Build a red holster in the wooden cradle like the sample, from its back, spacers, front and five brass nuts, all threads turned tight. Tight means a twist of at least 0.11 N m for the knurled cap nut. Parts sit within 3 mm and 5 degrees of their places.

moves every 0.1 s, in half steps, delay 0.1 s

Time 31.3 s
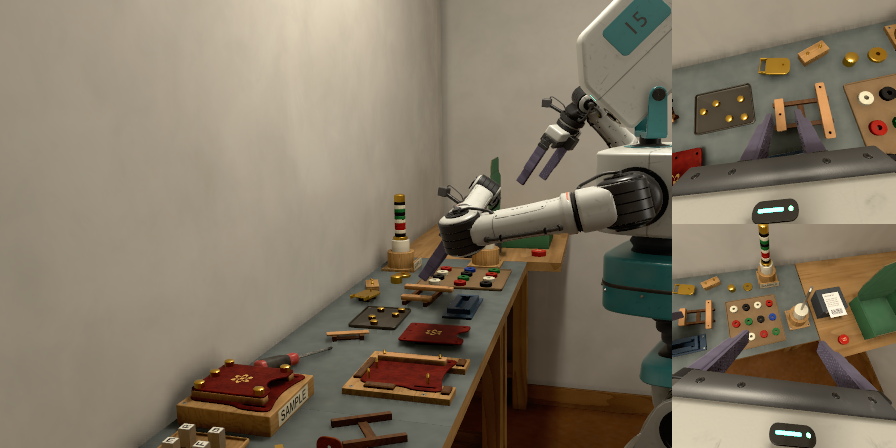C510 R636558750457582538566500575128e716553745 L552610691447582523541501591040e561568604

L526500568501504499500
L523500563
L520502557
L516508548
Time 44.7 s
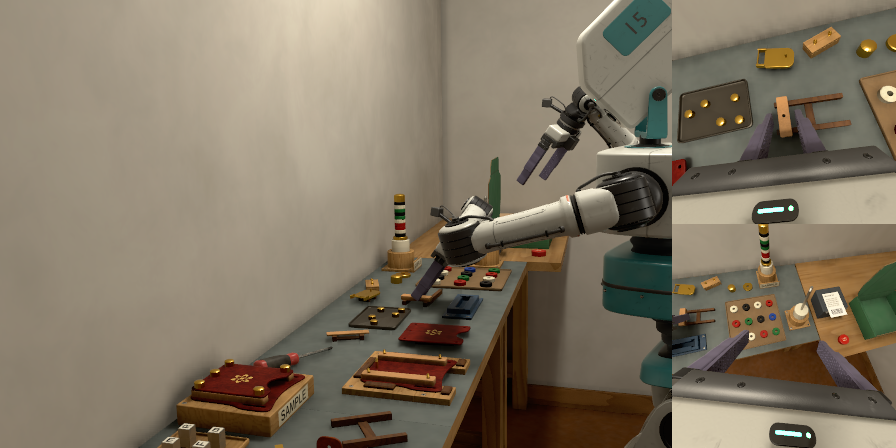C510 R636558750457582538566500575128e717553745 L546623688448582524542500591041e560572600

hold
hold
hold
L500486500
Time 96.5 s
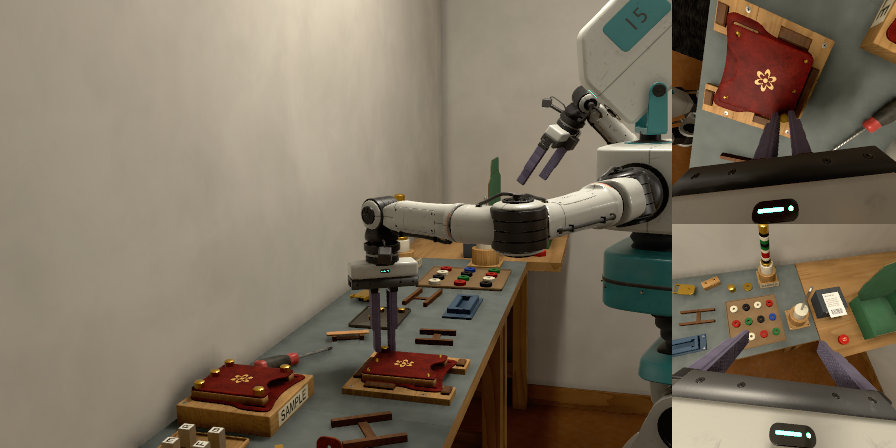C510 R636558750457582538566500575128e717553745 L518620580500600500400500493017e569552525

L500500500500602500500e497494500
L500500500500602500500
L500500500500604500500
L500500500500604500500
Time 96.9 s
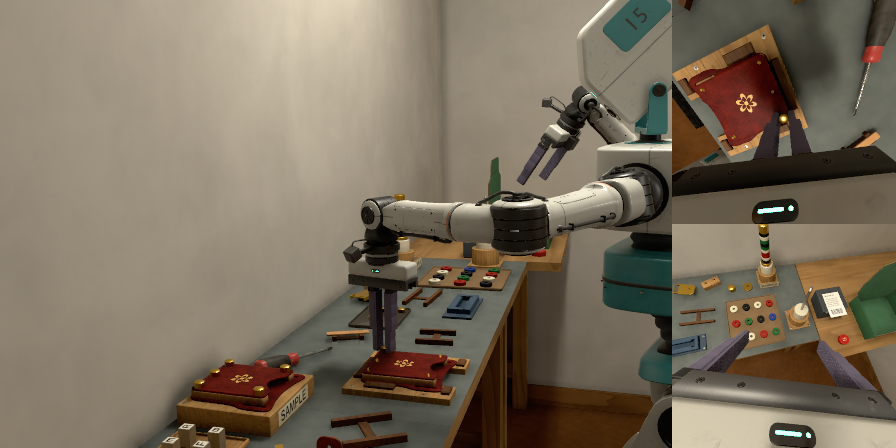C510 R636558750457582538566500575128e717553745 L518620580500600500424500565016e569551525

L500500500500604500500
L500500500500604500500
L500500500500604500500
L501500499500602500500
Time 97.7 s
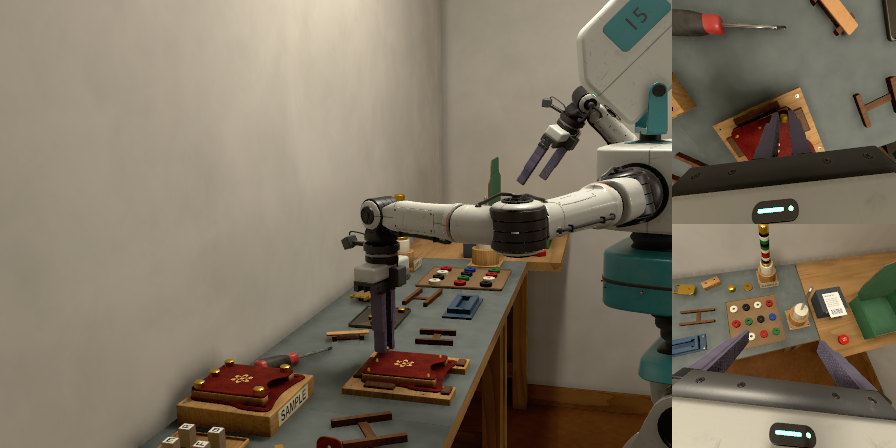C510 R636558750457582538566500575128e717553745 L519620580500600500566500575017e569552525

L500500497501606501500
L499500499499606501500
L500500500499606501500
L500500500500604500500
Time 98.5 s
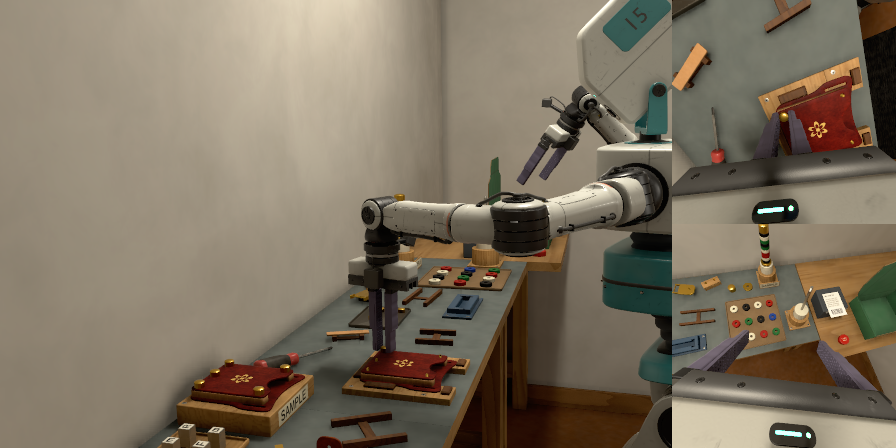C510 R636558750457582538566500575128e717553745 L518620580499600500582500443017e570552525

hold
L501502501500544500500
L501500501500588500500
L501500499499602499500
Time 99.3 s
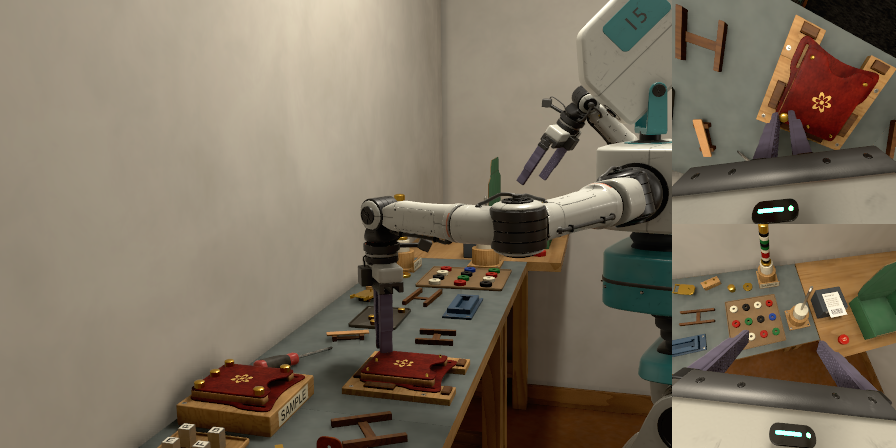C510 R636558750457582538566500575128e717553745 L518620580500600500518500402017e569552525

hold
L500502497499500499512
hold
hold
hold
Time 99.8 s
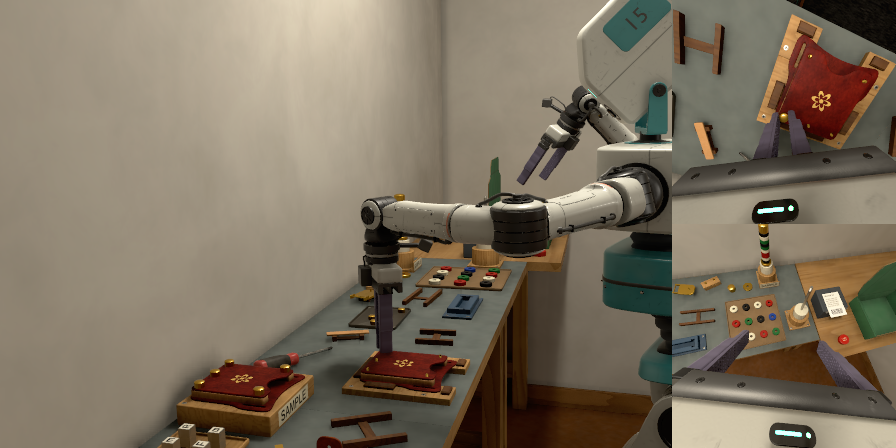C510 R636558750457582538566500575128e717553745 L518620580500600500517500401017e569552525

hold
hold
L500484503500490500500
L500462506500472500500
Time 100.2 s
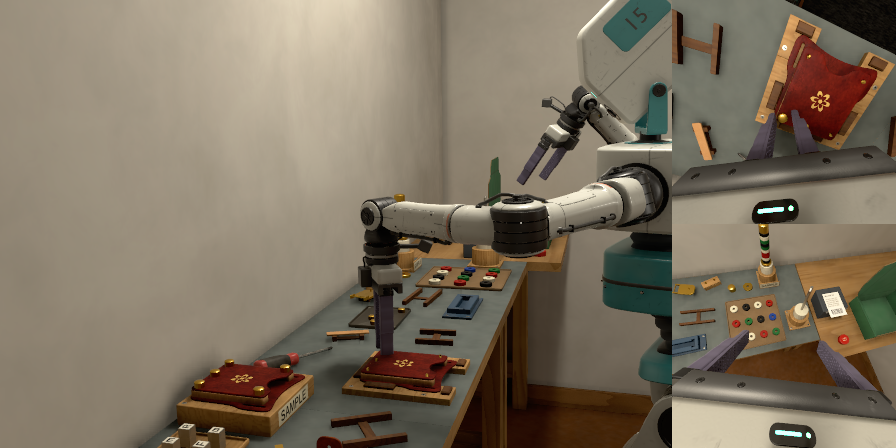C510 R636558750457582538566500575128e717553745 L518621580500600500517500401029e569552525

L499456521500456500500
L497466547500448500500
L498480567500444500500
L497492577500440500500
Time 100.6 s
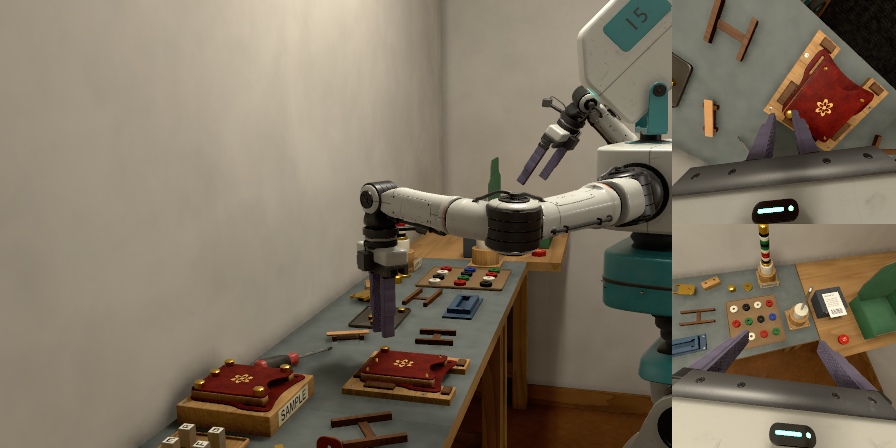C510 R636558750457582538566500575128e717553745 L518613585500600500545500411029e567552529

L496496584500434500500
L496500592500428500500
L495502596500424500500
L495500599500422500500
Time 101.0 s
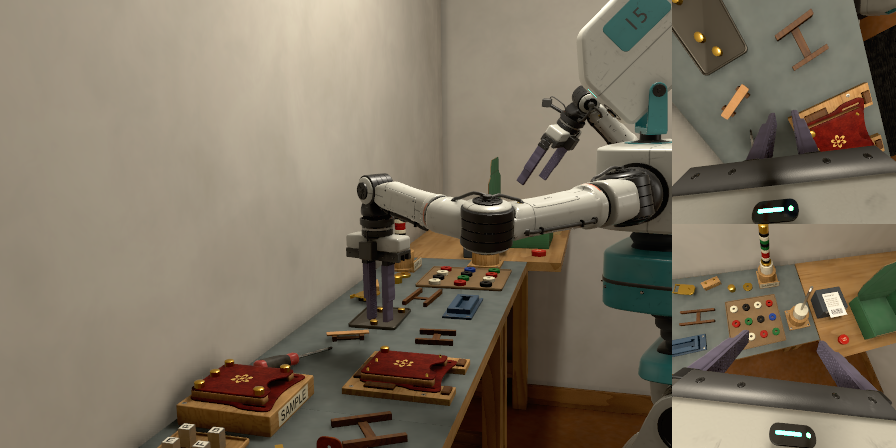C510 R636558750457582538566500575128e717553745 L518611604500600500583500444029e559554543

L496500601501422501500
L496500598501424501500e482498584
L496500592500426500500e487492584
L497500588500430500500e493496584
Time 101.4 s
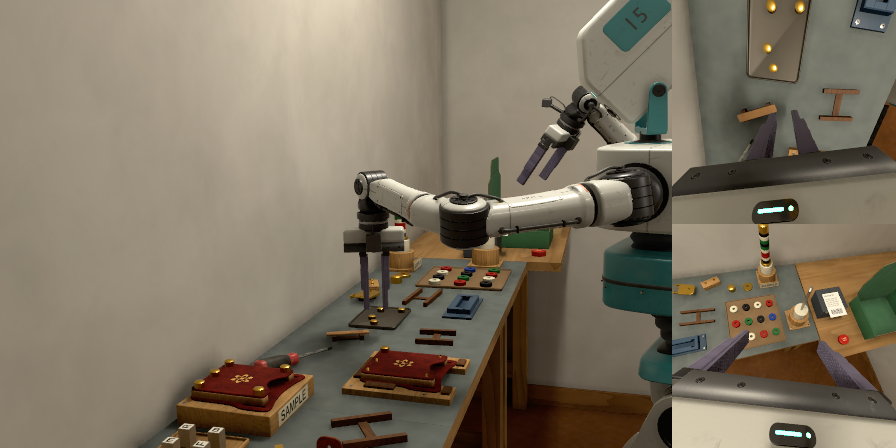C510 R636558750457582538566500575128e717553745 L517611626500600500600500500029e554555562

L497502582501436501500
L497502577501440501500
L497504568501446501500
L497508562500450503500
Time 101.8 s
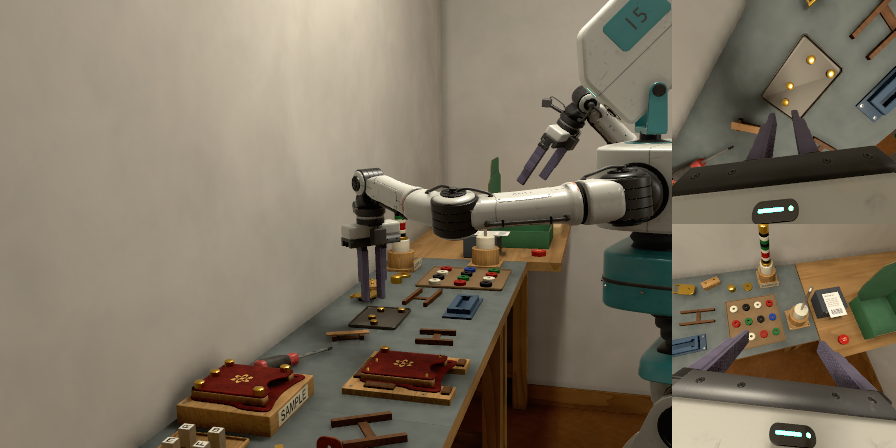C510 R636558750457582538566500575128e717553745 L516612645501600500587500549029e553554581

L496518548499454501500
L500532530500460500500
L499532513501472501500
L497514503501488501500
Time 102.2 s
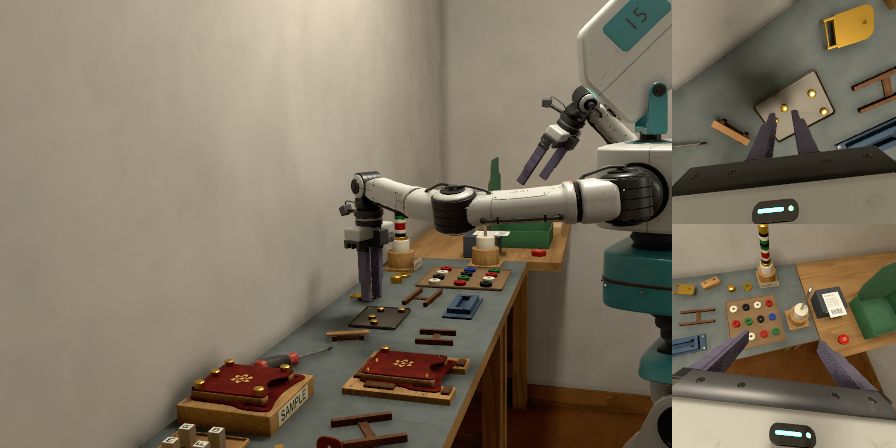C510 R636558750457582538566500575128e717553745 L516616655500600499564500576029e555555593

L500502500
hold
hold
L499516499
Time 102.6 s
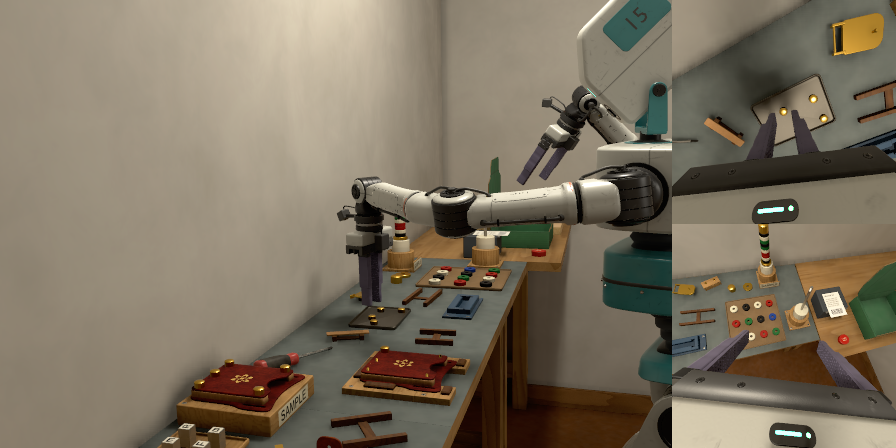C510 R636558750457582538566500575128e717553745 L515618656500600500560500580029e556556593

L500528500
L500530500
L500526500
L500522500
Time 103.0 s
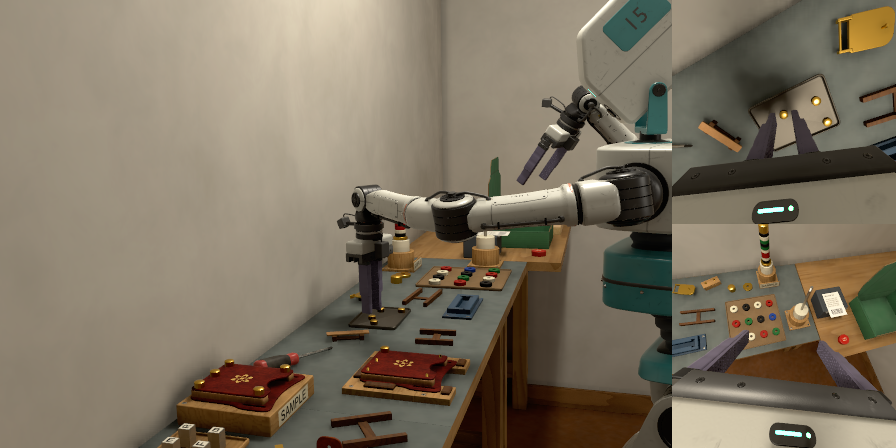C510 R636558750457582538566500575128e717553745 L515623656500600500560500580029e556558593

L500518500
hold
L500502500
hold
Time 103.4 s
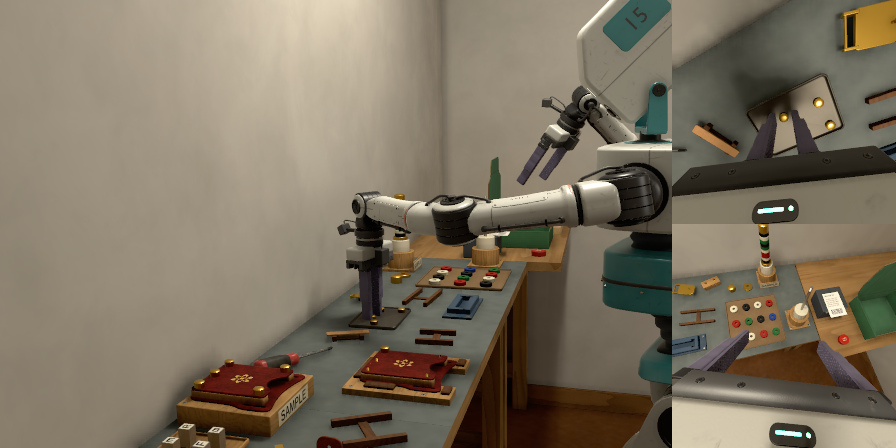C510 R636558750457582538566500575128e717553745 L515626656500600500560500580029e556560593

hold
L500500500500500500478
hold
hold
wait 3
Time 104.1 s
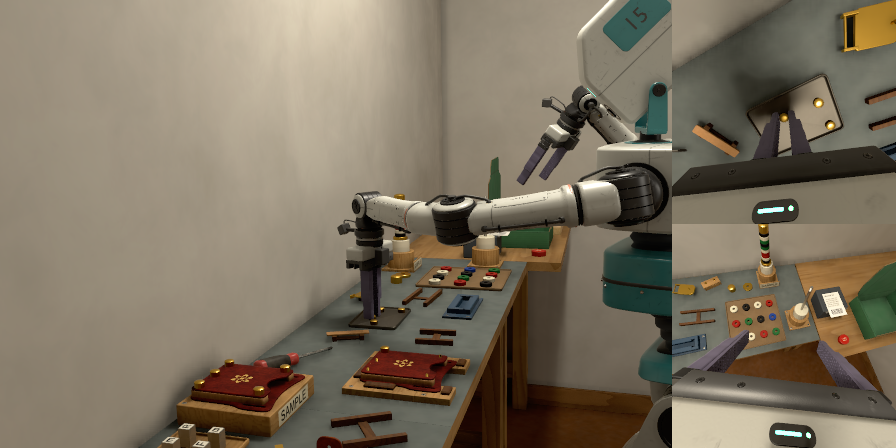C510 R636558750457582538566500575128e717553745 L515626656500600500560500580016e556560593

L500486500500490500500
L500460500500476500500
L501442493500464500500
L504438481500456500500
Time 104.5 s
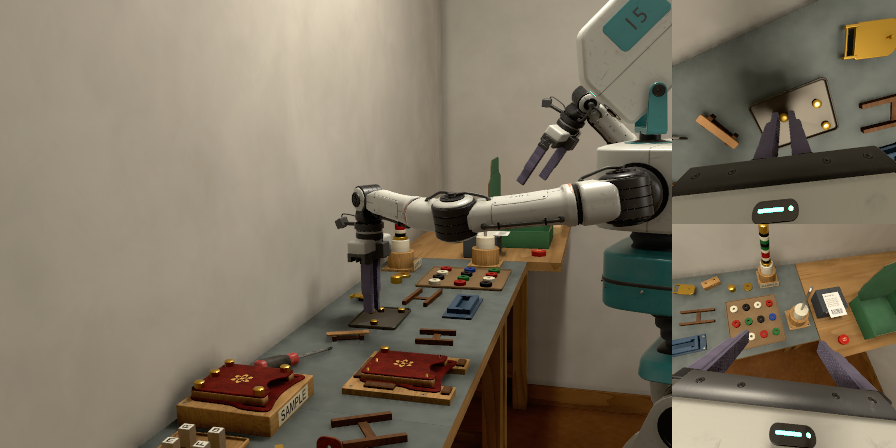C510 R636558750457582538566500575128e717553745 L515620656500600500550500587016e556558593

L507448460500450500500
L512464434500446500500
L515482416500442497500
L517494406500438497500
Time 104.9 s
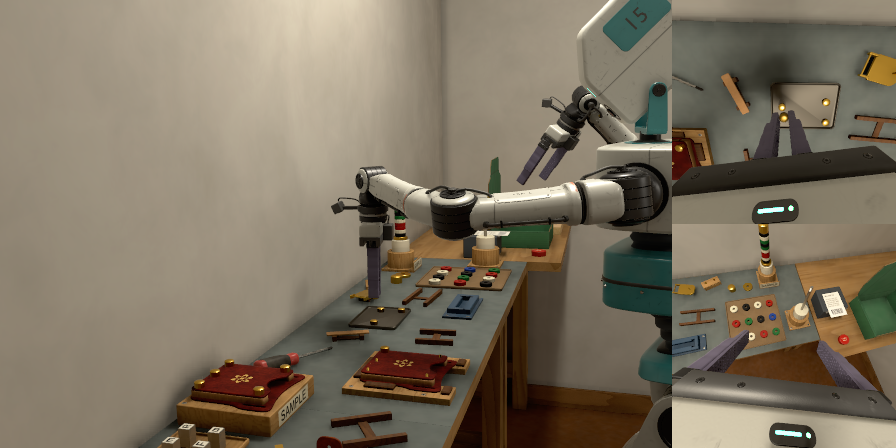C510 R636558750457582538566500575128e717553745 L517610644499600500512500599016e553555582

L518500402500436497500
L518500399500432497500
L519500395499430499500
L519502395499430499500
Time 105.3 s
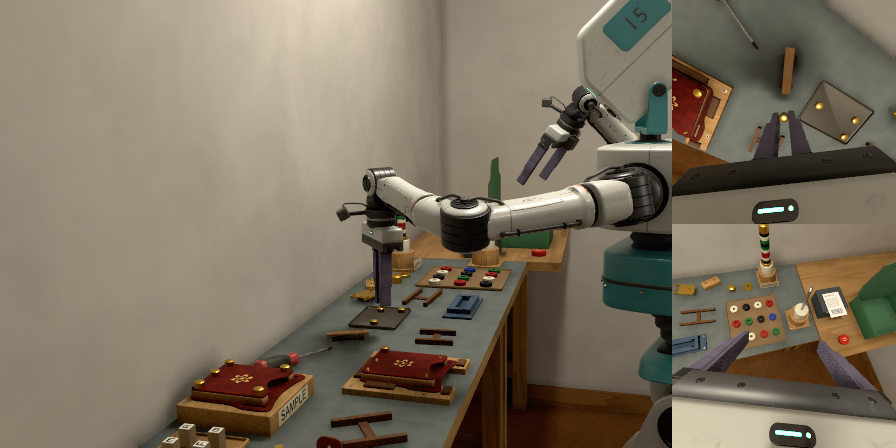C510 R636558750457582538566500575128e717553745 L521610622499600501462499593016e554557559

L519502395500432497500
L519500395500432497500
L518500396499430499500
L519500397499430499500
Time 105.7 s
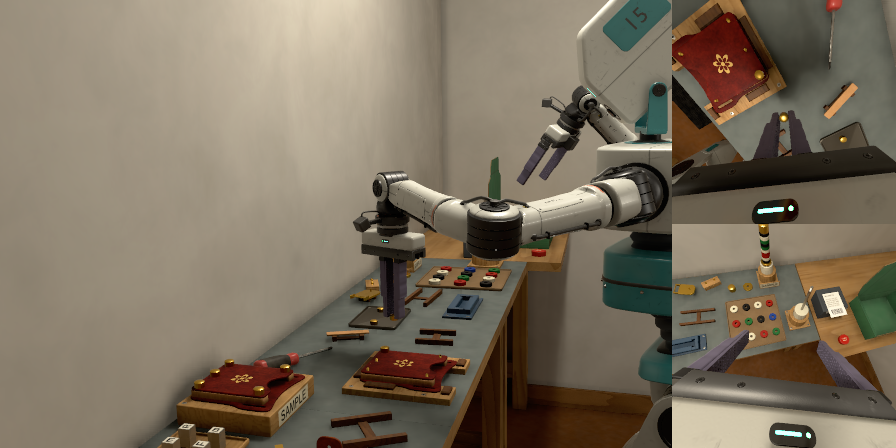C510 R636558750457582538566500575128e717553745 L525610599499600501420499560016e562555537

L519500397500432497500
L518500402500436497500
L515498407499438499500
L515498413499442499500
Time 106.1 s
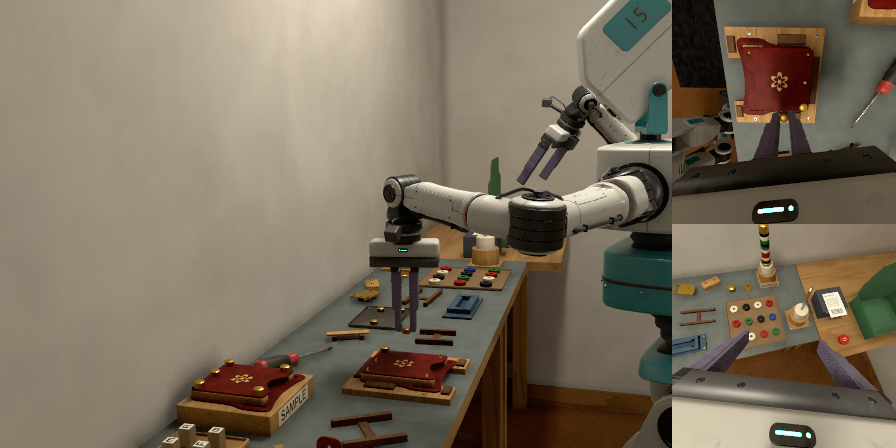C510 R636558750457582538566500575128e717553745 L529610576500600500401500513016e574550519

L514500420500448500500
L513502425500452500500
L512502432499456499500
L512504440499460499500e537488477
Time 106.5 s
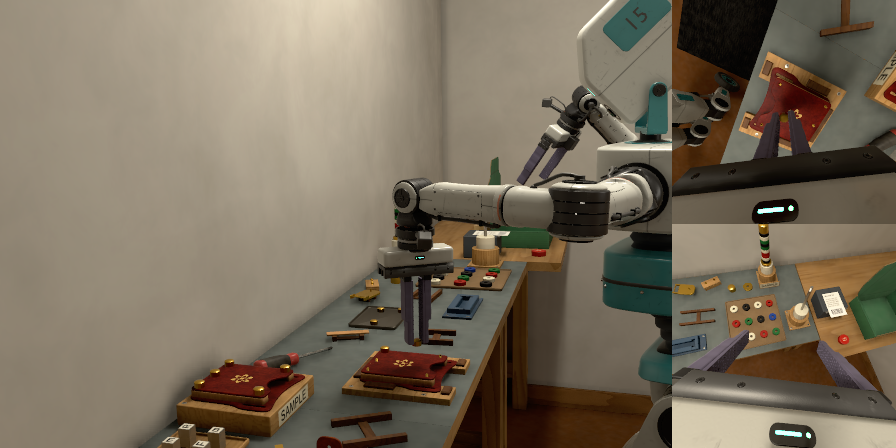C510 R636558750457582538566500575128e717553745 L533610558500600500404500473016e587544509

L509508446499464499500e533492482
L506516456500468500500e532492483
L505524472500472500500
L502528489499476501500
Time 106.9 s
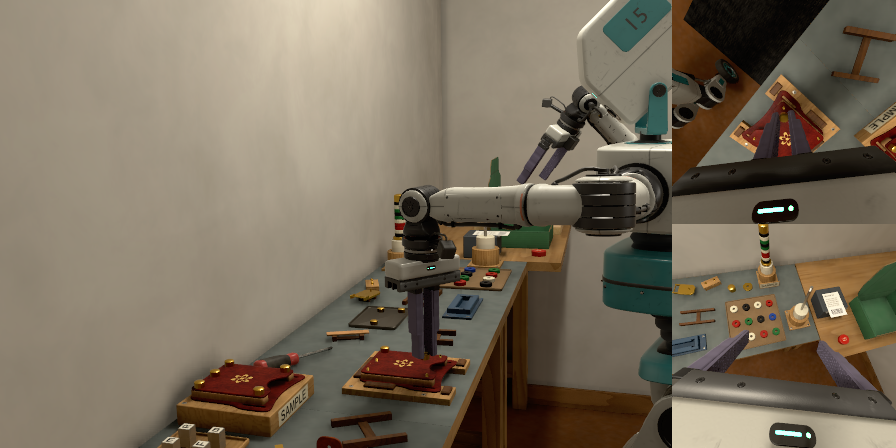C510 R636558750457582538566500575128e717553745 L535613548500600500415500448016e595542505

L501524496499484501500
L500510500500494500500
hold
hold
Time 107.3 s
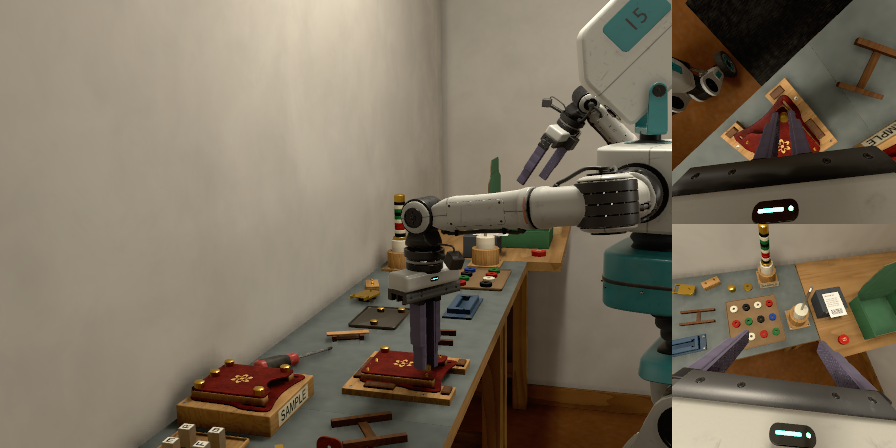C510 R636558750457582538566500575128e717553745 L535617547500600500420500439016e596541504

L501504501500500500500
L503506500
L503508500
L503506500
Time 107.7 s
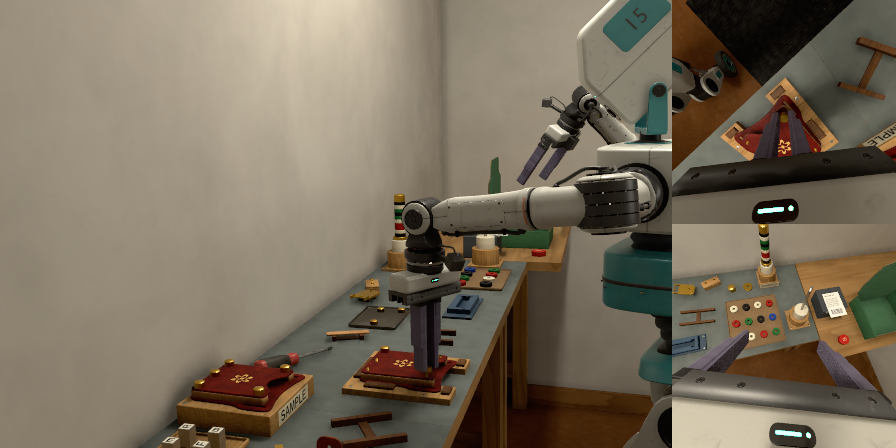C510 R636558750457582538566500575128e717553745 L535618547500600500420500439016e596541504

L500506500
L500506500
L500504500
L500504500500508500500
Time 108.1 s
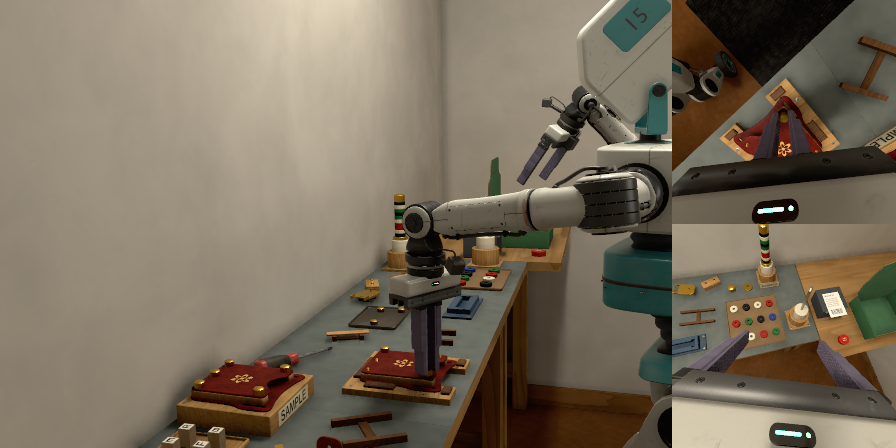C510 R636558750457582538566500575128e717553745 L535619547500600500420500439016e596541504

L500502500500546500500
L500502500500586500500
L500502500500604500500
L500502500500608500500e501504499
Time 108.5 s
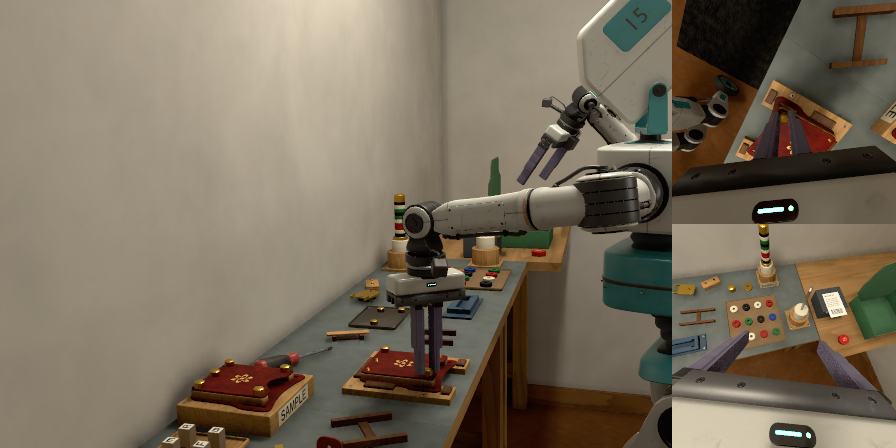C510 R636558750457582538566500575128e717553745 L535619547500600500402500480016e596541504

L500502500500610500500
L500502500500608500500
L500502500500608500500
L500502500500608500500e501504499
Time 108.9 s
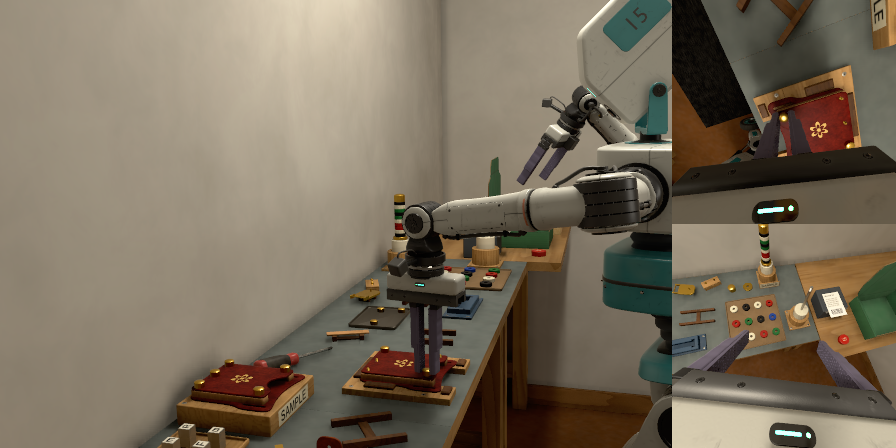C510 R636558750457582538566500575128e717553745 L535619547500600500419500559016e596541504

L500502500500608500500
L500502500500608500500
L500502500500608500500
L500502500500608500500
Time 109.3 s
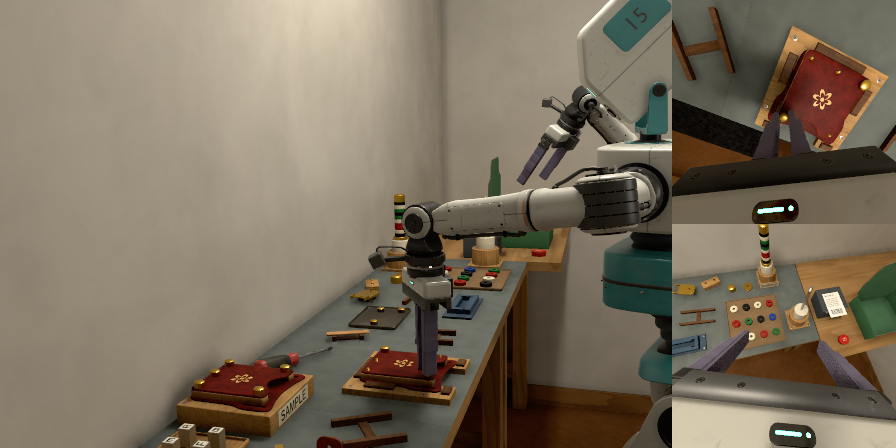C510 R636558750457582538566500575128e717553745 L535619547500600500490500599016e596541504

L500502500500608500500e501506499
L500502500500608500500
L500502500500608500500
L500502500500608500500
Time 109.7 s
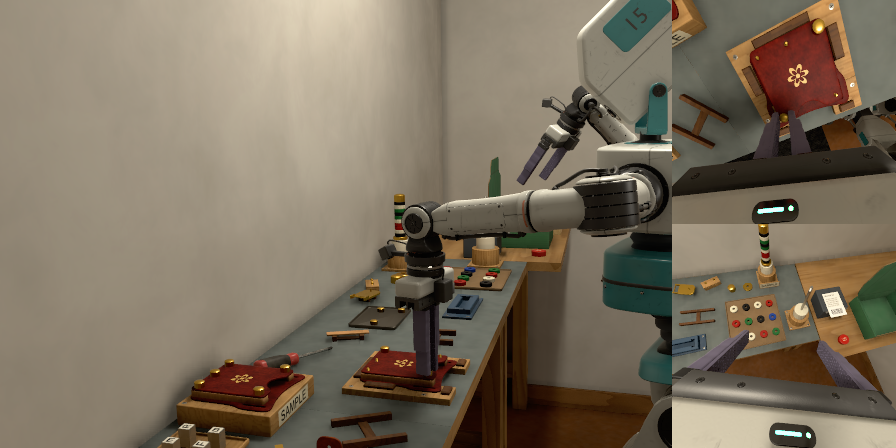C510 R636558750457582538566500575128e717553745 L535619547500600500567500575016e596542504

L500502500500608500500
L500502500500608500500e501504499
L500502500500610500500
L500502500500610500500
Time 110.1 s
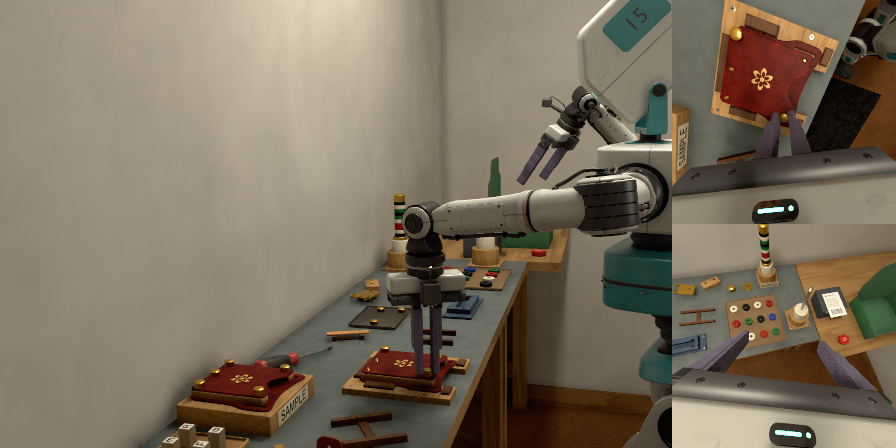C510 R636558750457582538566500575128e717553745 L535619547500600500600500501016e596541504

L500502500500608500500
L500502500500608500500e501506499
L500502500500608500500
L500502500500608500500
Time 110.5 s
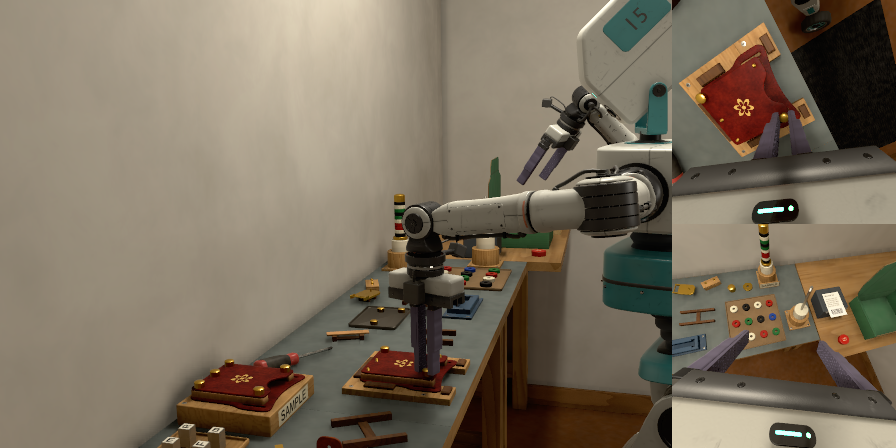C510 R636558750457582538566500575128e717553745 L535619547500600500567500426016e596542504

L500502500500608500500
L500502500500608500500
L500502500500608500500
L500502500500600500500e501506499
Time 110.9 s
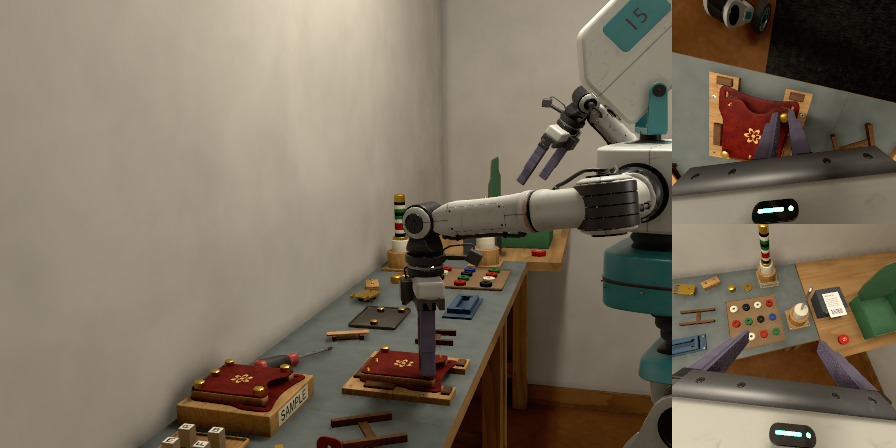C510 R636558750457582538566500575128e717553745 L535619547500600500491500400016e596542504

L500502500500562500500
hold
hold
L500502500500500500500
